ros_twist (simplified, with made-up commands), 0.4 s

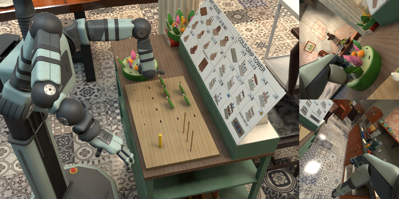R 443 -331 438, 0 0 -100, 100 0 0, 81, tips 13 -10 103, 18 89 104, 3 90 105, -11 90 102. L 298 518 81, -21 34 -92, 40 -83 -40, 8, tips 13 -30 104, 20 -51 105, 6 -50 105, -8 -34 53. Base. Camera 695 -876 1214, -19 71 -68, 97 24 -2

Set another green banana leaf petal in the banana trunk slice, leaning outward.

right_twist: {linear: {x: 0.000, y: 0.000, z: 0.000}, angular: {x: 0.00, y: 0.00, z: 0.00}}
right_gripper: {position: 0.081}
right_thumb: {thumb_x: 0.000, thumb_y: 0.000, thumb_z: 0.000}
right_index: {index_x: 0.000, index_y: 0.000, index_z: 0.000}
right_middle: {middle_x: 0.000, middle_y: 0.000, middle_z: 0.000}
right_ring: {ring_x: 0.000, ring_y: 0.000, ring_z: 0.000}
left_twist: {linear: {x: 0.000, y: 0.000, z: -0.001}, angular: {x: 0.00, y: 0.00, z: 0.00}}
left_gripper: {position: 0.010}
left_thumb: {thumb_x: 0.000, thumb_y: 0.014, thumb_z: 0.003}
left_index: {index_x: 0.001, index_y: -0.006, index_z: 0.001}
left_middle: {middle_x: 0.000, middle_y: -0.008, middle_z: 0.002}
left_ring: {ring_x: 0.000, ring_y: 0.000, ring_z: 0.000}
cmd_vel: {linear: {x: 0.000, y: 0.000}, angular: {z: 0.000}}
